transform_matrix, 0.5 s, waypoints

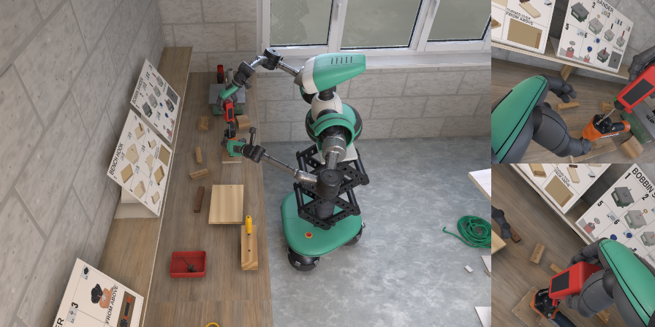R 537 -3 1146, -1 2 -100, 98 22 -1, 35, tips 5 21 123, 21 69 125, 5 74 125, -14 69 122, -28 68 109. L 510 148 1074, -2 -91 -42, -100 3 0, 70, tips 15 -4 124, 24 -89 125, 7 -89 125, -10 -40 66, -21 -39 60. Base. Camera 472 1571 2256, -1 -73 -69, -100 3 -3
right matrix: -0.216 0.976 -0.013 0.537 0.976 0.216 0.021 -0.003 0.024 -0.008 -1.000 1.146; gripper: 0.035; thumb: 0.005 0.021 0.123; index: 0.021 0.069 0.125; middle: 0.005 0.074 0.125; ring: -0.014 0.069 0.122; little: -0.028 0.068 0.109
left matrix: -0.016 -1.000 -0.024 0.510 -0.422 0.029 -0.906 0.148 0.906 -0.004 -0.423 1.074; gripper: 0.070; thumb: 0.015 -0.004 0.124; index: 0.024 -0.089 0.125; middle: 0.007 -0.089 0.125; ring: -0.010 -0.040 0.066; little: -0.021 -0.039 0.060
base: 0.000 0.000 0.000

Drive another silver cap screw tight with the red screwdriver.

right matrix: -0.422 0.906 -0.029 0.538 0.906 0.422 0.010 -0.005 0.021 -0.022 -1.000 1.152; gripper: 0.021; thumb: 0.030 0.064 0.106; index: 0.019 0.049 0.119; middle: 0.003 0.058 0.120; ring: -0.012 0.062 0.120
left matrix: -0.014 -1.000 -0.025 0.511 -0.423 0.029 -0.906 0.148 0.906 -0.002 -0.423 1.073; ring: -0.010 -0.040 0.065
